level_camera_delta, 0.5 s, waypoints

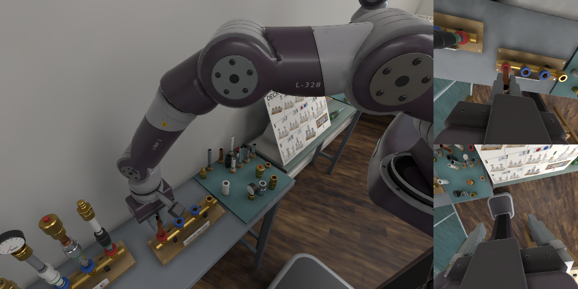R 373 294 637, 0 100 0, 72 0 69, 94. L -149 537 316, 0 100 0, 73 0 69, 14. Base. Camera 677, 1 65 76, 100 -1 0

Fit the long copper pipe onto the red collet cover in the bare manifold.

R501500500 L501507500500500500486 B500500500
